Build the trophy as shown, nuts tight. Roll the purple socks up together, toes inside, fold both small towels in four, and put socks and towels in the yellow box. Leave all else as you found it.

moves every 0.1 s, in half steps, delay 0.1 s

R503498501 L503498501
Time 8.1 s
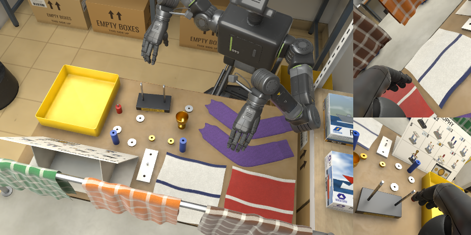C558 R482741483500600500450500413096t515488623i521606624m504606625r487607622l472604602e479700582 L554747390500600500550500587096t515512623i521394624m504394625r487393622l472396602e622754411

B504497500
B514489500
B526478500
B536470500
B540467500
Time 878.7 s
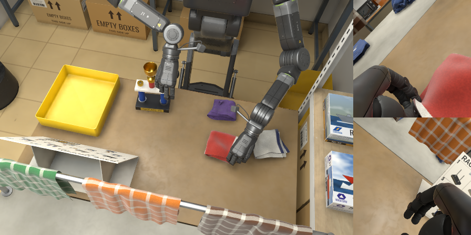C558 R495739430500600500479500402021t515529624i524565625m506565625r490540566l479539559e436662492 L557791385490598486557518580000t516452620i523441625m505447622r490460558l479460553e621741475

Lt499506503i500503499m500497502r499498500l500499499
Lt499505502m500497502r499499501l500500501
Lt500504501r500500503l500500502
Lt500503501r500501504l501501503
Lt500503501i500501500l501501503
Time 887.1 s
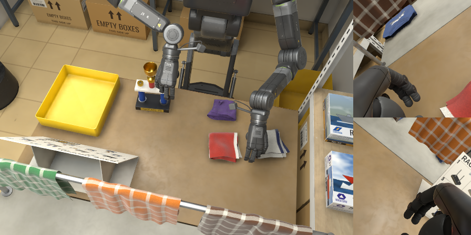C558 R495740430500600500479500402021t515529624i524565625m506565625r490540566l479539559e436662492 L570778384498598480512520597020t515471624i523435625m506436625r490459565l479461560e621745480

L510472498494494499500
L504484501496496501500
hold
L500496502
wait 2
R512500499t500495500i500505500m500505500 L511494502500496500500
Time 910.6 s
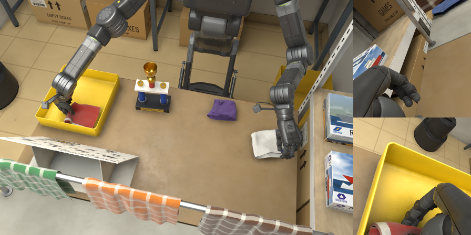C558 R383788438522596485420527554006t507534623i523552625m507557626r490542559l478541554e438710493 L599767381506597477477524594020t515471624i523435625m506436625r490459565l479461560e630744483

Rt507493501i500513499m499508500r500500502l500500502
Rt504496500i500505499m500502500r500500502l500500501
Rt500499500i501500500r500500502l501499502
Rt498501500m500498500r500500502
Rt498506499i500501500r500500502
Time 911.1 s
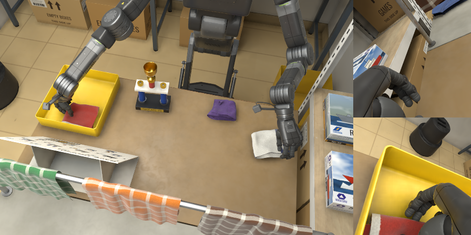C558 R382787439519597488419522555027t518526624i523568625m506568625r490541564l478540559e443708488 L599767381506597477477524594020t515471624i523435625m506436625r490459565l479461560e630744483

Rt499512498i499499500m500497499r500500499l500500498
Rt500515496i499496499m500495498r500500497
Rt500510497l501500497
Rt500504499i500498499r500500497l501501497
R501496504t500498501i500501500m500500501r500500497
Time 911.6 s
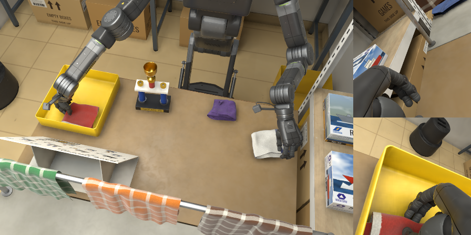C558 R382787439519597488419522555010t516539622i523564624m506563624r490541562l479539557e443708488 L599767381506597477477524594020t515471624i523435625m506436625r490459565l479461560e630744483

Rt500497502i500502501m500501501l500500498
Rt500496501r500501498l500501498
Rt500497501r500501500l500501500
Rr500500502l500500501
Rl500499502
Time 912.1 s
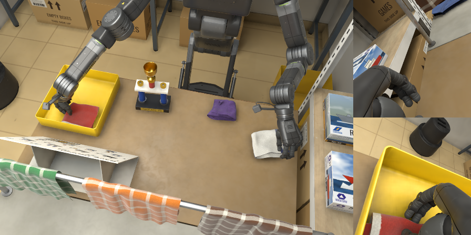C558 R382787439519597488419522555015t516535623i523566625m506564625r490541559l479541554e443707488 L599767381506597477477524594020t515471624i523435625m506436625r490459565l479461560e630744483

R500494500t500498500r500499503l500499502e478510520
R500488502i501501500l500499502e445520552
R502476508r500500502e430518568
R503468514l500500501e442506559
R505458511r499500502l501500501
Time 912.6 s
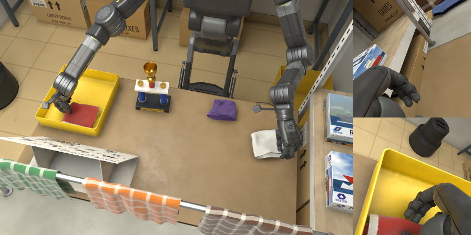C558 R382785439518598488419522555018t515533623i524567625m506564625r491540563l478539557e435710496 L599767381506597477477524594020t515471624i523435625m506436625r490459565l479461560e630744483

R504452509t500495501m500502501l500500502
R507452504500496500500i500499500r500500502
R511460503500486502500
R516464500501476504500m500501500r500500501
R518460500502468508500
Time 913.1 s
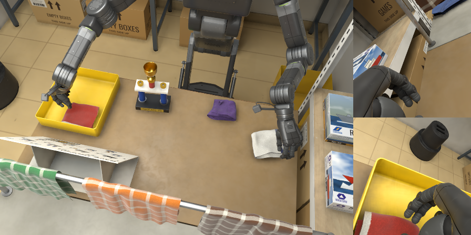C558 R384775440518598489416521550023t515528624i524566625m506566626r490540565l478539559e426709505 L599767381506597477477524594020t515471624i523435625m506436625r490459565l479461560e630744483

R522454497502464508500
R524452496502462508500
R524452496502462508500
R524452498500462510500
R524452498502462510500
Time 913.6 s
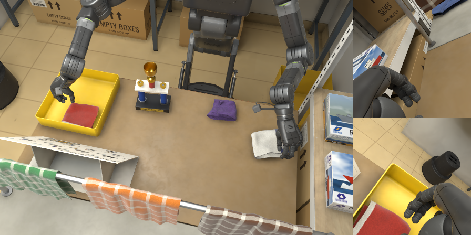C558 R389764439513599495403514522023t515528624i524566625m506566625r490540566l478539559e420706514 L599767381506597477477524594020t515471624i523435625m506436625r490459565l479461560e630744483

R524452498502462508500
R522456497502466508500e485478522
R518462500501470506500
R516472498501478504500
R512480499501484504500
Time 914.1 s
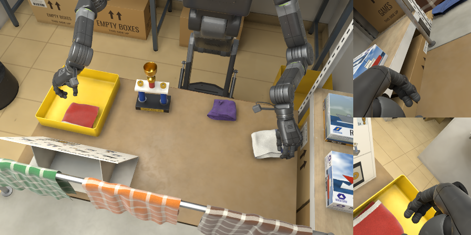C558 R393754439507600500400507493023t515528624i524566625m506566625r490540566l478539559e415701520 L599767381506597477477524594020t515471624i523435625m506436625r490459565l479461560e630744483

R506488501
R502492501
hold
hold
hold
R497502503498502499500t500494500i500506500m500505500
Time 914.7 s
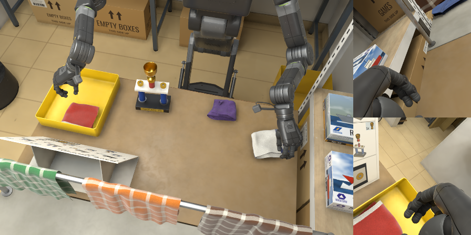C558 R394752439505600501401505488023t515528624i524566625m506566625r490540566l478539559e415701521 L599767381506597477477524594020t515471624i523435625m506436625r490459565l479461560e630744483

R490510502496506499500t500492500i500508500m500507500
R483518504493510498500
R476526504491514496500
R468532504488518495500
R464540503486522493500m500501500
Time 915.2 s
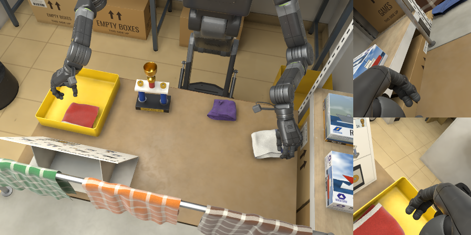C558 R390757439507600495400507495038t515520624i524574625m506573625r490540566l478539559e415702522 L599767381506597477477524594020t515471624i523435625m506436625r490459565l479461560e630744483

R462542503486524493500
R462542505486522493500
R466546506486520495500
R472552505488520495500
R484556502491516496500
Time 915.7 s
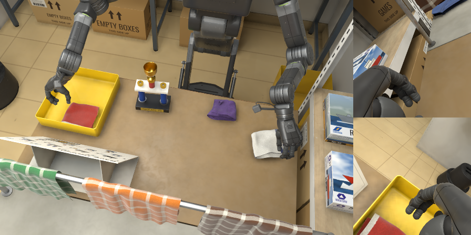C558 R381768439511598482402514513039t515520624i524574625m506574625r490540566l478539559e416706522 L599767381506597477477524594020t515471624i523435625m506436625r490459565l479461560e630744483

R492562502493512498500
R499562502495510497500
R499558504496508499500e514518488
R500546502
R501538504498502500500
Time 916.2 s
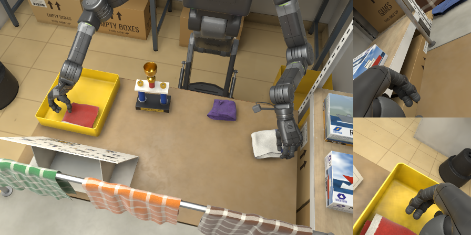C558 R379784439512596476404517521039t515520624i524574625m506574625r490540566l478539559e420712519 L599767381506597477477524594020t515471624i523435625m506436625r490459565l479461560e630744483

R502526501
R502516501
hold
R502500501
hold
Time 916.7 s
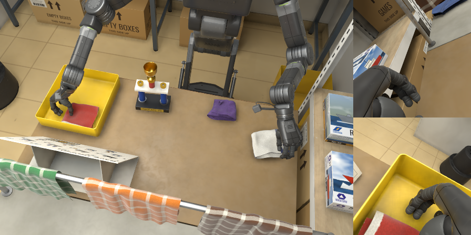C558 R379789439512596475404518522039t515520624i524574625m506574625r490540566l478539559e421715518 L599767381506597477477524594020t515471624i523435625m506436625r490459565l479461560e630744483

hold
R502500501500500502500t500505500i500496500m500495500
R504500501501500504500
R506500501500500502500t500505500i500496500m500495500
R506500501500500498500t500505500i500496500m500495500
R506500501499500496500t500505500i500496500m500495500
R506500501499500496500t500505500i500496500m500495500
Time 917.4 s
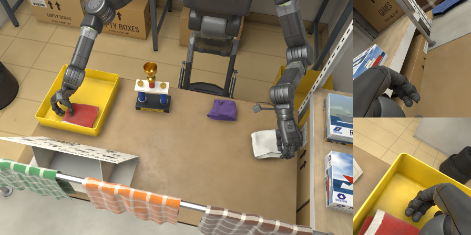C558 R380789439512596476404517522029t515524625i524569625m506568626r490540566l478539559e421715518 L599767381506597477477524594020t515471624i523435625m506436625r490459565l479461560e630744483

R506500501499500494500t500505500i500496500m500495500
R506500501499500494500t500505500i500496500m500495500
R506500501498500492500t500505500i500496500m500494500
R506500501498500492500t500506500i500496500m500494500
R506500501498500492500t500506499i500495500m500494499
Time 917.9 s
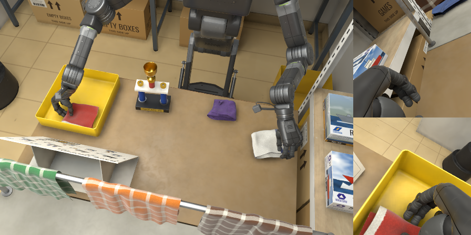C558 R381789438517595474405522521016t515530625i524563625m506560626r490540566l478539559e421715518 L599767381506597477477524594020t515471624i523435625m506436625r490459565l479461560e630744483

R506500501499500494500t500506499i500495500m500493499
R506500501499500494500t500507499i500495500m500493499
R506500501i499494500m500499499
Rt500501500i499494500
Rt500501499i499492499
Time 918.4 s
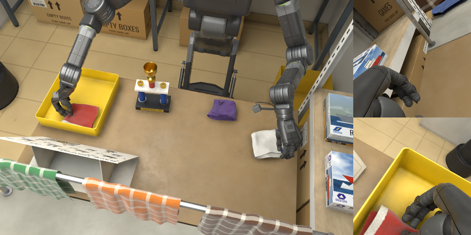C558 R382789438522594473406527521008t515533625i524557626m507556627r490540566l478539559e421715518 L599767381506597477477524594020t515471624i523435625m506436625r490459565l479461560e630744483

Ri499491498
Rt500503499
Rt501516496i498492497m499494497r500500499l501500499
Rt503527490i496487494m499488494r500500497l501500497
R504498501t504534485i495483492m499485492
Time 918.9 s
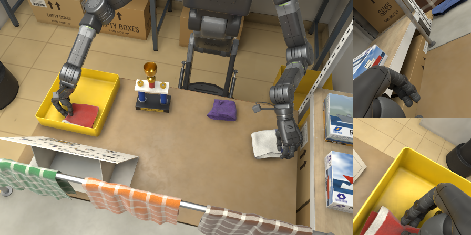C558 R382789438522594473406528521006t515534625i525553626m506557625r490540566l478539559e421715518 L599767381506597477477524594020t515471624i523435625m506436625r490459565l479461560e630744483

R504494501r500500497
R502492501i496483492r500500497l501501498
R500488502t505531485i499482492l501501498
R499482502t504532485m496486493r500500497l501501498
R495472503t504532485l500500498
